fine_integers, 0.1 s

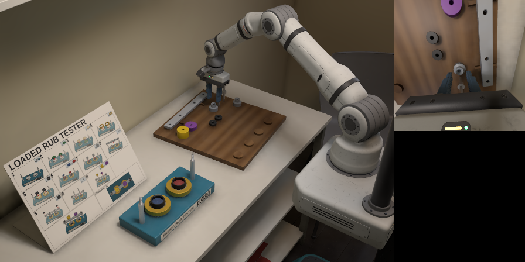R 708 -187 80, 0 0 -100, 100 0 0, 34. Base. Camera -286 1307 1203, 47 -66 -58, -81 -59 1
70779,-18658,7962,22214,22162,24,3368,0,0,0

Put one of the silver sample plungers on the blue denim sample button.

70792,-18658,6232,22199,22146,51,3368,18,0,0
